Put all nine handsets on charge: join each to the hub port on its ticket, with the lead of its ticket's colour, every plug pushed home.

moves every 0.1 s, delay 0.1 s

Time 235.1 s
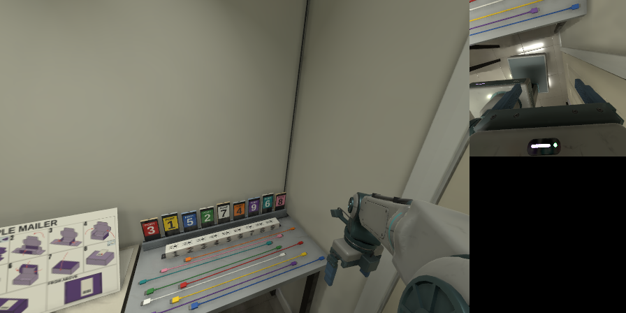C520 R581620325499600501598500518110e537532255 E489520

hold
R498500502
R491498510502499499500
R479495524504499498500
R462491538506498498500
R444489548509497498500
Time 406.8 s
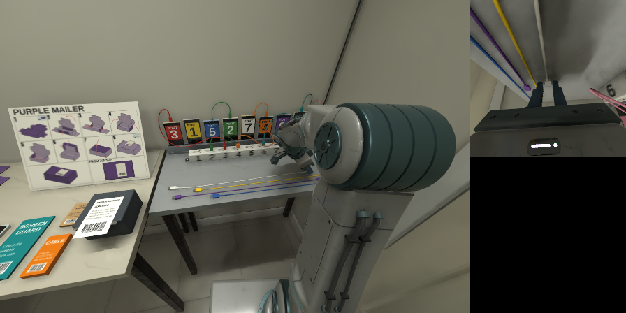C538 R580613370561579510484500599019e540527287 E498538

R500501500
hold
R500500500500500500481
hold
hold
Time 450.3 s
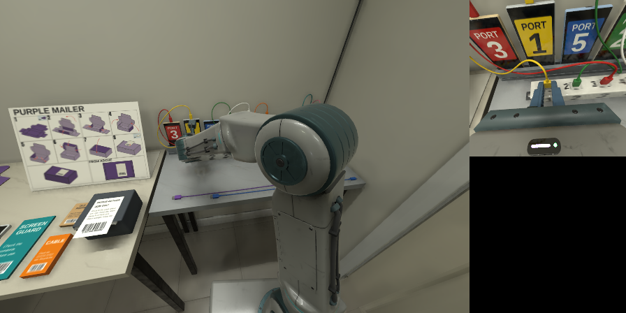C538 R460601394488556582599500514014e522529290 E498538

R500511503
R500513503
R500514503498500499500
R500514503497500499500
R500516504
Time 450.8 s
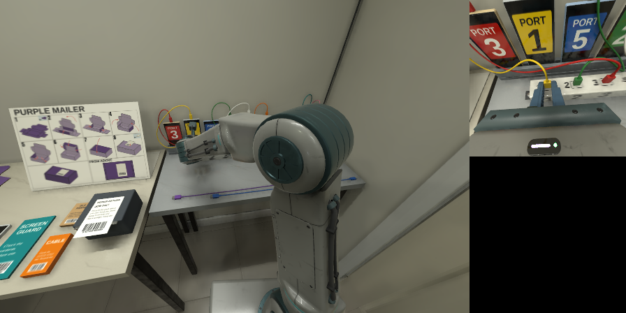C538 R460602394488556582599500515014e521529292 E498538

R499501501500500500500
hold
hold
R500501501
hold
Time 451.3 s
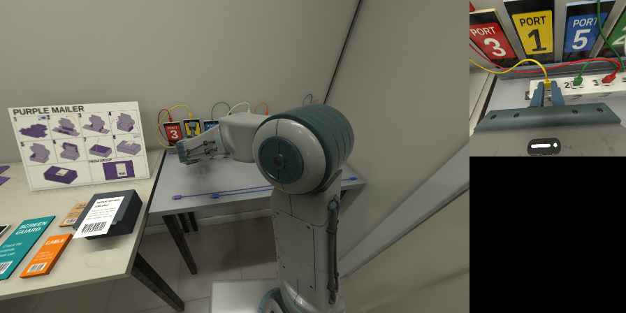C538 R460602394488556582599500515014e521529291 E498538

hold
R500501500
R500500499
hold
hold
R500500499500500500517
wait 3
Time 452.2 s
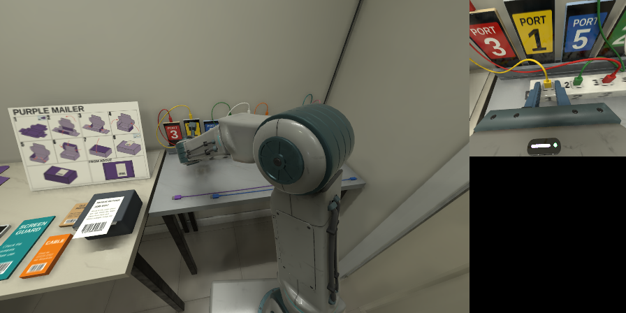C538 R460602394488556582599500515031e521529290 E498538

R501498496499500500500
R502495488499499499500
R503490480498497496500
R505486474496495494500
R506483473493493491500
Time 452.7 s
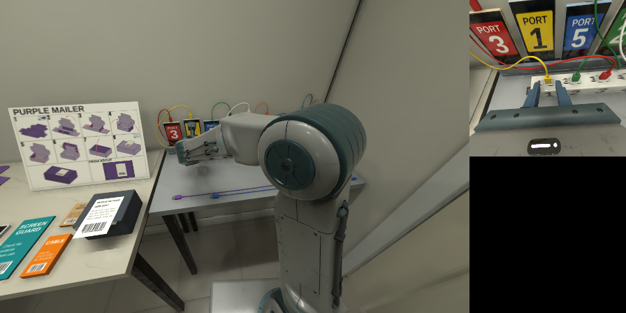C538 R461599386488559580598496518031e524527284 E498538

R506482473491491489500
R506484476490490487500
R510486478490489487500
R516488482490489486500
R524490485491489486500
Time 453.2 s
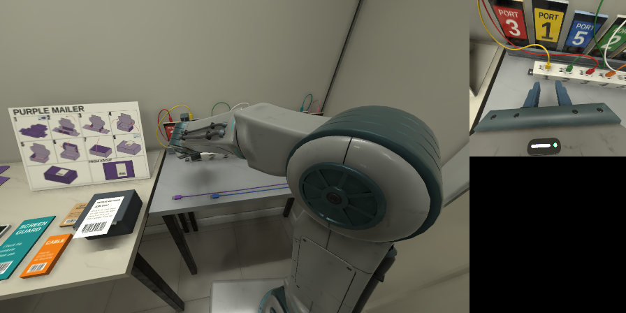C538 R465592375489572568592482535031e529524273 E498538

R531493487490489487503
R538494488490489487500
R542495489490488487500
R545497490490488486500
R548498491490489486500
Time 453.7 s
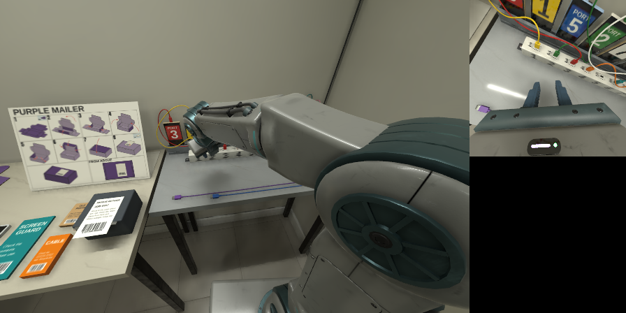C538 R482588368495585553577470556031e533524265 E498538

R550498492490489486500
R553498493491489486500
R555499494491489486500
R556500494490490486500
R558501494490490486500
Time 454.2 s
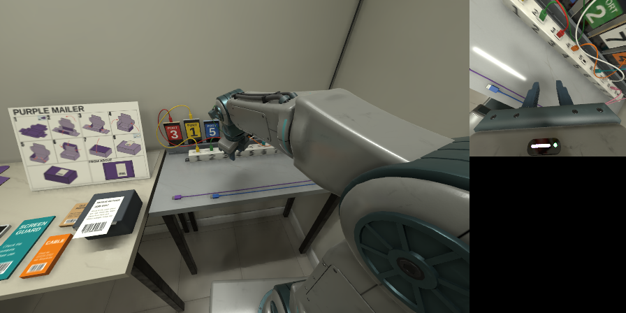C538 R509588364507592538557465574034e535524261 E498538

R559501495490489487500
R559501494490489487500
R558501495490489486500
R557502495491489486500
R555502495491490486500
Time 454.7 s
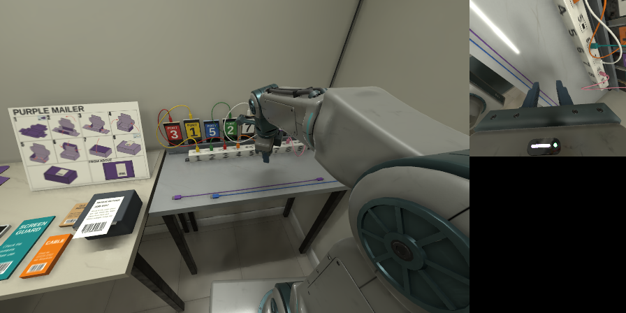C538 R538588361523594525533469589034e536523261 E498538

R554503495491490486500
R552504496490489486500
R551506496490489487500
R548508496490489487500
R543510496491489486500
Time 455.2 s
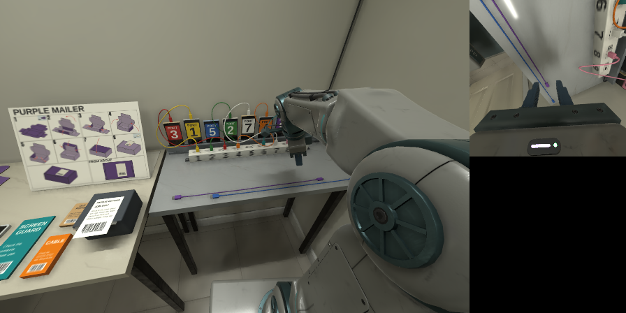C538 R565590358540590515509480598034e537523264 E498538

R535514498491489486500
R525520500491490487500
R517525501492491488500
R513529501494492490500
R511528501496494493500
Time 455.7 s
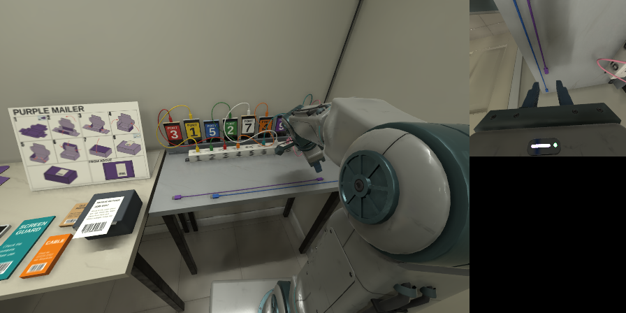C538 R580601358558581510487497599034e537524271 E498538

R510523501497497496500
R506515501
hold
R501501500
hold
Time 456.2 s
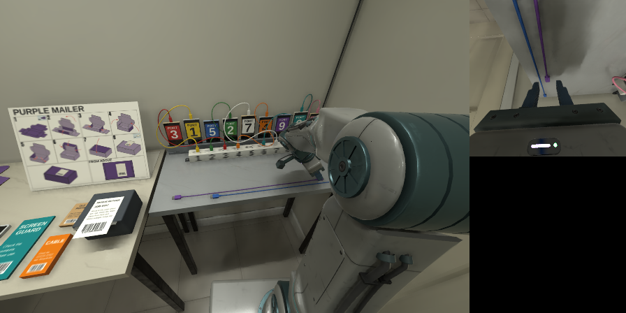C538 R582608358561579509485500599034e538524275 E498538

R500500500
R501501500500499500485
R507505501500497500500
R514510502501496500500
R514511502
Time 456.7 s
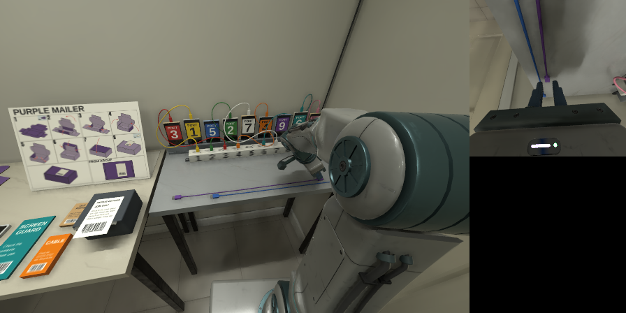C538 R585610359560579512482500598019e538524275 E498538

R509509501
R504507500
R501506500
R500504500
hold
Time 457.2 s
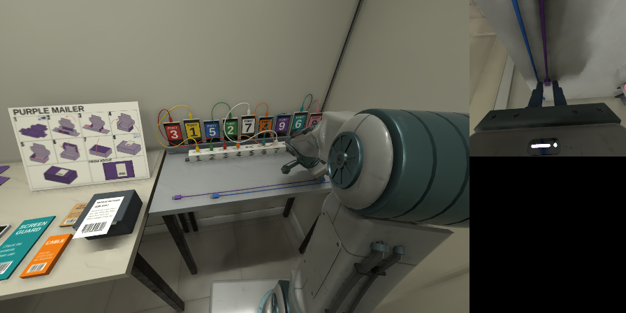C538 R588614359561579512481499598019e539525277 E498538

R500502500
R500502500500500500481
hold
hold
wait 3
R499494501501501503500
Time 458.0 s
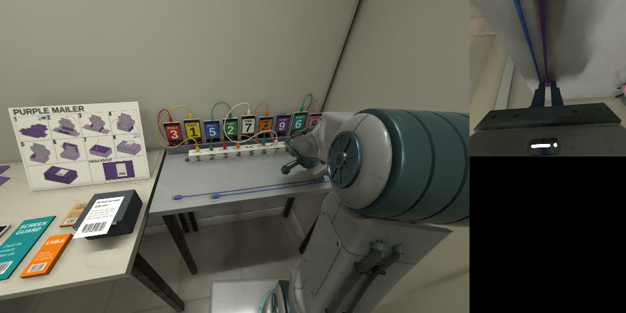C538 R588614359561578512481500598011e539525277 E498538

R499486502503503505500
R499478504505506507500
R498475506506508508500
R496474509507510511500
R496474511508510512500
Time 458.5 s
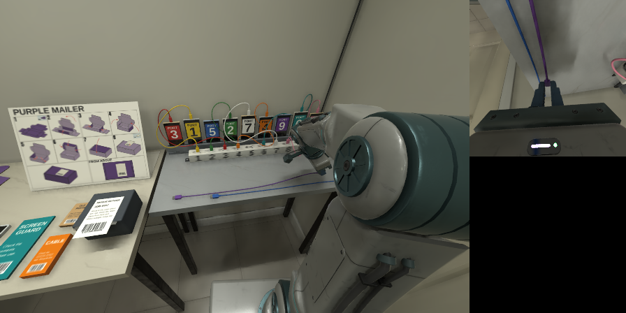C538 R587604361552585513492489599011e539524273 E498538

R495475513509511513500
R495476514509511513500
R494478516509512513500
R494480516509512513500
R493482517509511513500
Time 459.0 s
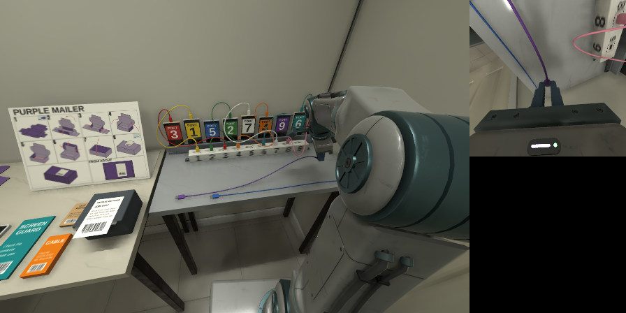C538 R584592368535592519516474595011e540524275 E498538

R493482516509511513500
R493483517509511513500
R493484517509512513500
R493484518509511513500
R493485518509511513500
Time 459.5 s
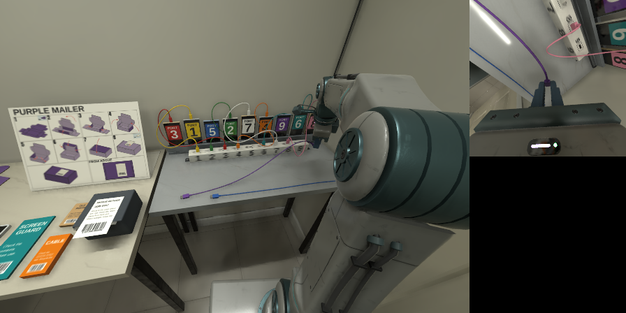C538 R580583377518594528541466585011e541525278 E498538

R493485518509511514500
R492486519509512514500
R492486519509511513500
R492486519510511513500
R493487518510511513500
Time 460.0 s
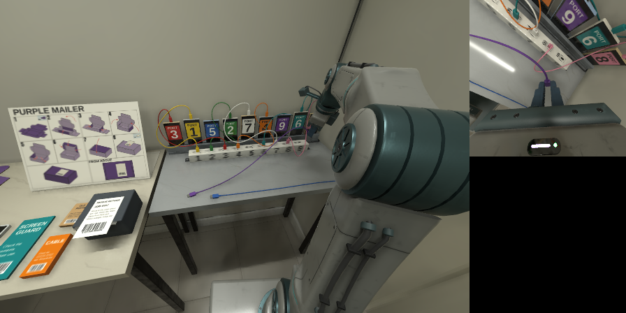C538 R576576387503591542564466569011e542525281 E498538

R493487518509512513500
R492487519509512513500
R492487520509511513500
R492488520509511513500
R492488520509511513500
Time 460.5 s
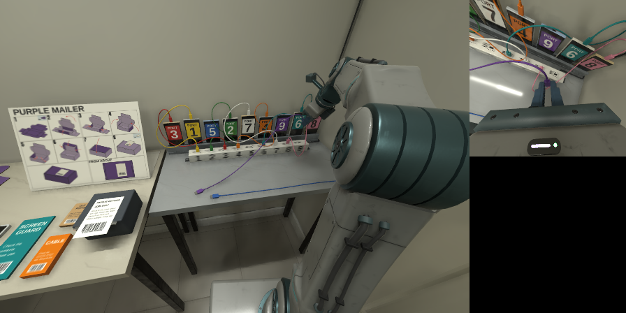C538 R573569396493583556583474549011e543526283 E498538

R492489521509511513500
R492489521509511513500
R492491522509512513500
R492493524510512513500
R492500529509511513500
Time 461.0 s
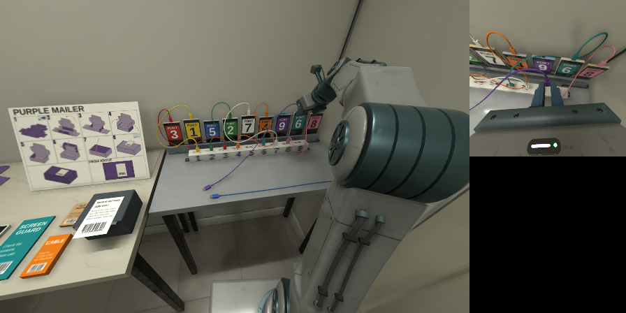C538 R569564408488570570595488527011e543526286 E498538

R492507534508510512500
R492510536506507509500
R493509534505505505500
R496506528
R496504521501501501500
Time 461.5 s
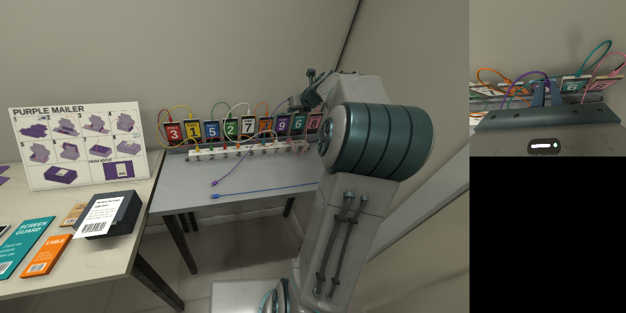C538 R565568425488562578599499516011e544530296 E498538

R498502512
hold
hold
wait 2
R498501498
R497503497501500500500
